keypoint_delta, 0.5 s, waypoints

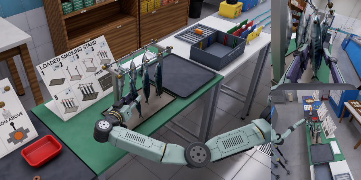R -27 784 944, 48 8 88, 85 -28 -44, 39. Base. Camera 947, -2 61 79, 100 2 0

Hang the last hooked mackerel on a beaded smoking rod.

R495495509514471498505490494 B500500500
